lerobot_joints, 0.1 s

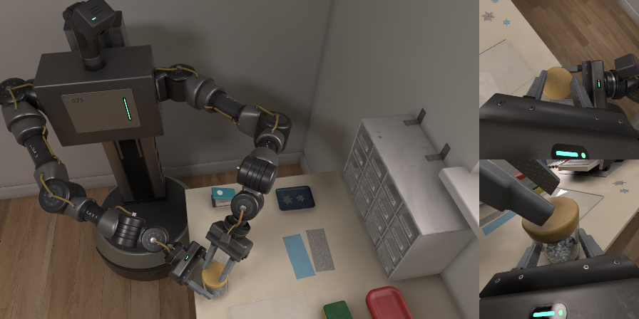R joints 70 -18 -73 46 -18 -19 -116, 688 293 30, 57 73 -38, 79 -62 0, 70. L joints 91 46 -72 78 -69 7 -104, 689 294 112, 43 -48 -76, -75 -67 0, 46. Torso joints 602. Camera 1135 279 1084, -64 11 -76, 16 99 1
{"right_j1.pos": 69.6, "right_j2.pos": -17.6, "right_j3.pos": -73.1, "right_j4.pos": 46.1, "right_j5.pos": -17.8, "right_j6.pos": -18.9, "right_j7.pos": -115.6, "right_grip.pos": 63, "left_j1.pos": 90.7, "left_j2.pos": 45.9, "left_j3.pos": -71.9, "left_j4.pos": 77.7, "left_j5.pos": -69.3, "left_j6.pos": 7.3, "left_j7.pos": -104.4, "left_grip.pos": 42, "t1.pos": 602.1}

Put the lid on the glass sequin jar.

{"right_j1.pos": 69.6, "right_j2.pos": -17.5, "right_j3.pos": -73.1, "right_j4.pos": 46.4, "right_j5.pos": -17.8, "right_j6.pos": -19.0, "right_j7.pos": -115.6, "right_grip.pos": 54, "left_j1.pos": 89.5, "left_j2.pos": 46.2, "left_j3.pos": -71.9, "left_j4.pos": 78.3, "left_j5.pos": -68.3, "left_j6.pos": 6.8, "left_j7.pos": -104.5, "left_grip.pos": 42, "t1.pos": 602.2}
